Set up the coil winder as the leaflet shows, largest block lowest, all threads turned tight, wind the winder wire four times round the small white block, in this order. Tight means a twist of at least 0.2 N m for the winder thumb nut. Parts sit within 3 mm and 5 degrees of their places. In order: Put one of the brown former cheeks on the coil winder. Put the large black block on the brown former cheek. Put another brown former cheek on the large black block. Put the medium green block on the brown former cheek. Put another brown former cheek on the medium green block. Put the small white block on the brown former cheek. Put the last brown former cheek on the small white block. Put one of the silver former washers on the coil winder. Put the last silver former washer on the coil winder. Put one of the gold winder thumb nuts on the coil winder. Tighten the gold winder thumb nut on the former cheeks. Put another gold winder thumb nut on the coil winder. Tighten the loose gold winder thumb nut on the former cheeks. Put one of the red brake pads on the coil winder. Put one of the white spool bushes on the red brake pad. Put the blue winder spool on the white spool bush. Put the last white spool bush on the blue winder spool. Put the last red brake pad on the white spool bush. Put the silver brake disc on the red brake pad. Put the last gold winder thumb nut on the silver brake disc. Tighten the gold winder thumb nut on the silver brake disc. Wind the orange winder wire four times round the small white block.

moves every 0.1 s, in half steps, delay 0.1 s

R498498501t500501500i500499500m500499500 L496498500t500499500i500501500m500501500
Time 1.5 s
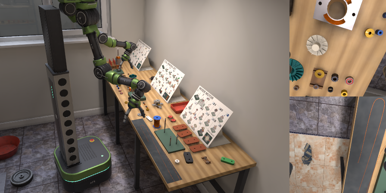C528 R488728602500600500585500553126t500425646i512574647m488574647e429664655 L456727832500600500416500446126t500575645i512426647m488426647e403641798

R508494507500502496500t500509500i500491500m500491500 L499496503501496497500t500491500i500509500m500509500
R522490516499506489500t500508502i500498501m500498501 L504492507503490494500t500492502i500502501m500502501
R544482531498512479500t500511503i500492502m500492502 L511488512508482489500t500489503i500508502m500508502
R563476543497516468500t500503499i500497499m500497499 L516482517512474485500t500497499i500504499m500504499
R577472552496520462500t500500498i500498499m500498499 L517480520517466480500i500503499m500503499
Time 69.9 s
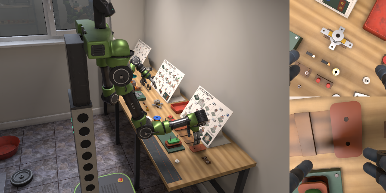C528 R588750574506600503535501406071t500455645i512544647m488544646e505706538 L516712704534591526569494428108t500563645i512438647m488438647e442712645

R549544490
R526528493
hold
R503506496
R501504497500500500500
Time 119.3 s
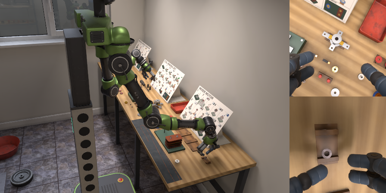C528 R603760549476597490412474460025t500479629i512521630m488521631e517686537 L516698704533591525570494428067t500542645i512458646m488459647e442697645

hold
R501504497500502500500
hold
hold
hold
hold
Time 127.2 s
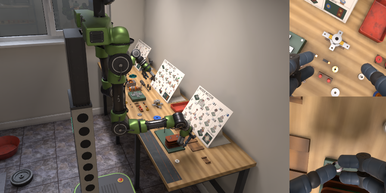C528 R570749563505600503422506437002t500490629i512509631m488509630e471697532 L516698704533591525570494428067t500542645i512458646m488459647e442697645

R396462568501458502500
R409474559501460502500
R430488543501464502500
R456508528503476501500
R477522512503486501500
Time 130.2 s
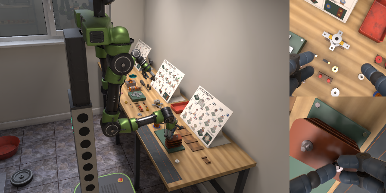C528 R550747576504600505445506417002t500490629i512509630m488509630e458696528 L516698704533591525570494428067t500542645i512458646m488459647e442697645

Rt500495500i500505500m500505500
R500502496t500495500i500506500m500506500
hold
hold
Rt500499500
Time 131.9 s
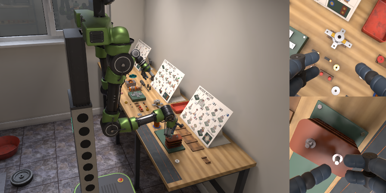C528 R550742576505600504447506415016t500483629i512516631m488516631e458696528 L513699705530592525573494432047t500532645i512468647m488468647e441697644

R543402432490476481500 L410586531487474514500t500499500i500501500m500501500
R549402425490476481500 L408592532487474514500t500495499i500504499m500505499
R551404421490474481500 L408596532486474512500t500494499i500505500m500506499
R553406420492474480500 L410598531486474512500t500500501i500500501m500501500
R552406418492474480500 L412600530486476512500t500498500i500502500m500502500
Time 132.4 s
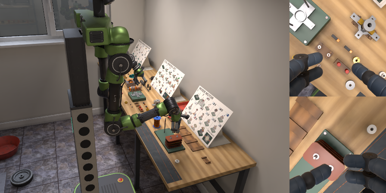C528 R559723563518598499462506408016t500483629i512516631m488516631e463697531 L496716712517597519585496447039t500528645i512471646m488473646e436697638

R552408418493476479500 L412602530486476512500t500502501m500499501
R554410418493474479500 L414602529486476512500i500502500
R550418419493474479500 L416604528485476510500
R547430426493474479500 L419604527485476510500
R536454443496478480500 L425602526487476509500
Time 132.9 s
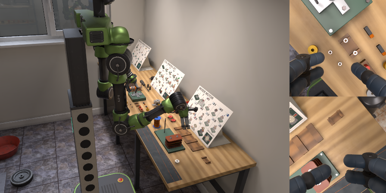C528 R570704547533594500481506402016t500483629i512516631m488516631e476697533 L478737719507599510593497463038t500528645i512473646m488473647e435697636

R522476461496484484500 L435596523487478509500
R511494478 L452580516489482506500
R503500489500496496500 L469562510491486505500
L484538504
hold
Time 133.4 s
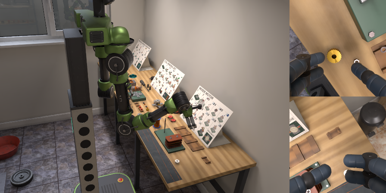C528 R575697540542591501492505400016t500483629i512516631m488516631e481697531 L466755724501600501597499476038t500528646i512474647m488473647e436697639

hold
hold
hold
L502518495
L502534495
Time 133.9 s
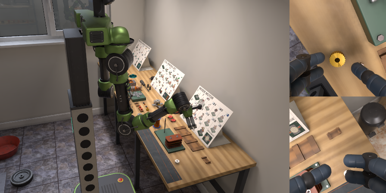C528 R575697540542591502492506400016t500483629i512516631m488516631e481697531 L465757724500600500598500478038t500528646i512474647m488473647e436697640

L501544493
L502540495
L500528496
L500516496500500500500
hold
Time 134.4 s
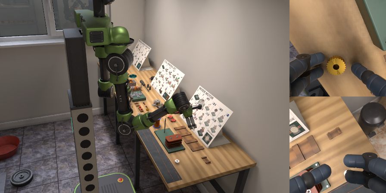C528 R575697540542591502492506400016t500483629i512516631m488516631e481697531 L466764723500600500598500478038t500528646i512474647m488473647e436697640

Lt500496500i500504500m500504500
Lt500495500i500505500m500505500
Lt500495500i500505500
Lt500495500i500505500m500505500
Lt500495500i500505500m500505500
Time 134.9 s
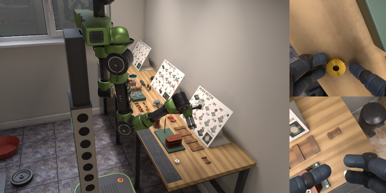C528 R575697540542591502492506400016t500483629i512516631m488516631e481697531 L466764723500600500598500478031t500525646i512478647m488476647e436697640

Lt500495500i500505500m500505500
Lt500495500i500505500m500505500
Lt500495500i500505500m500505500
Lt500499500i500500499m500505500
Lt500498499i500502499m500501499
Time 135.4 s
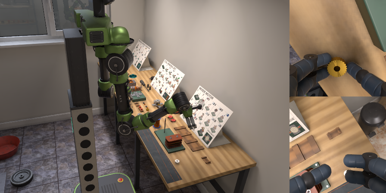C528 R575697540542591502492506400016t500483629i512516631m488516631e481697531 L466764723501600500598499478021t500520646i512483647m488482647e436697640

Lt500495498i500504499m500502499
Lt500491497i500507498m500504498
Lt500490497i500507498m500506498
hold
Li500507498
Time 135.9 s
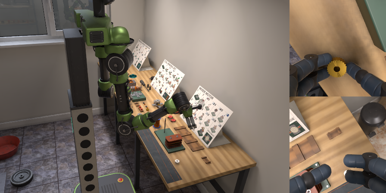C528 R575697540542591502492506400016t500483629i512516631m488516631e481697531 L466764723500600500598500478019t500519645i512483646m488483646e436697640

Lm500506498
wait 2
L505484497499500503500
L518468495
L553456493499504507500
L587456486498508510500
L617462477498510513500
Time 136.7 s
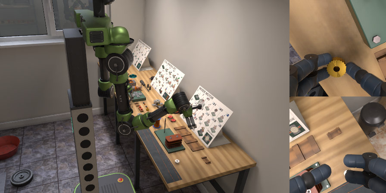C528 R575697540542591502492506400016t500483629i512516631m488516631e481697531 L470760723498600500597502477019t500519645i512483647m488483646e436697640

L631470470498510513500
L635476461499510512500
L635480452500510509500
L632482442502510508500
L628484435503510505500
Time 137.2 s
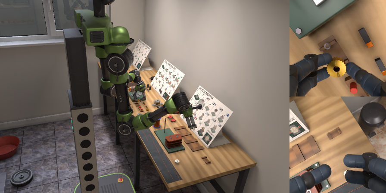C528 R575697540542591502492506400016t500483629i512516631m488516631e481697531 L496754717489599500595511470019t500519645i512483647m488483646e440697645

L624484426505510504500
L619486422504510503500
L615486413504508503500
L612488407503508501500
L606488401503508501500
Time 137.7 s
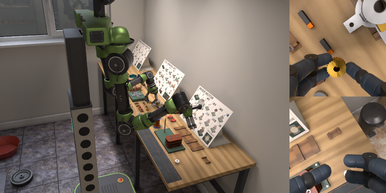C528 R575697540542591502492506400016t500483629i512516631m488516631e481697531 L521751702485599503592515464019t500519645i512483647m488483646e447696647

L602488397502508499500
L594488392503508496500
L587488386503508496500
L583488382503508496500
L578488378500508496500
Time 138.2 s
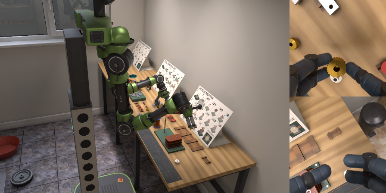C528 R575697540542591502492506400016t500483629i512516631m488516631e481697531 L540749681486599506590516459019t500519645i512483647m488483646e454695646

L572488374500510496500
L565488371499510494500
L557488368499508494500
L554488366499508494500
L547488365499508494500
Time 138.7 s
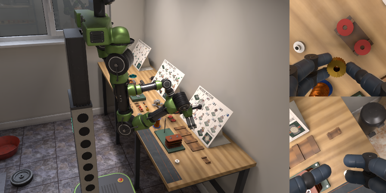C528 R575697540542591502492506400016t500483629i512516631m488516631e481697531 L554746655489599507588513454019t500519645i512483647m488483646e461694642

L542488361499508494500
L534488358497508495500
L529488358496508493500
L522488357495510494500
L515488357495510494500
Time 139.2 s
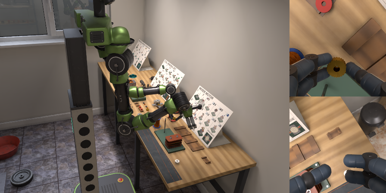C528 R575697540542591502492506400016t500483629i512516631m488516631e481697531 L562744628493600507586510449019t500519645i512483647m488483646e466693635

L510486355495510494500
L503486356495508494500
L497486357494508492500
L492484360492508493500
L489484371493508495500
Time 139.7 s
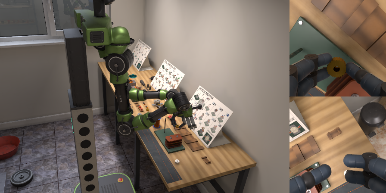C528 R575697540542591502492506400016t500483629i512516631m488516631e481697531 L564741599498600504582504443019t500519645i512483647m488483646e468691628

L486488388493508495500
L489502422
L492514455
L496516480
hold
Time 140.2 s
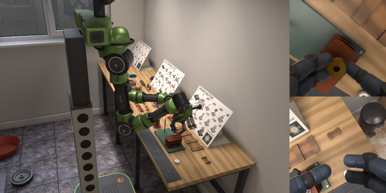C528 R575697540542591502492506400016t500483629i512516631m488516631e481697531 L562740581501600501580500440019t500519645i512483647m488483646e469690623

hold
hold
L498504496
L498506496
L500510496
L501514497
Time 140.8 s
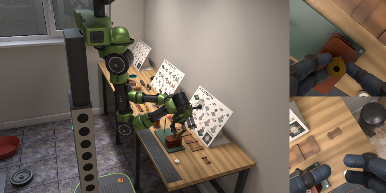C528 R575697540542591502492506400016t500483629i512516631m488516631e481697531 L562741581501600500580499440019t500519645i512483647m488483646e469690622

L501516497
L499514498
L499514498
hold
hold
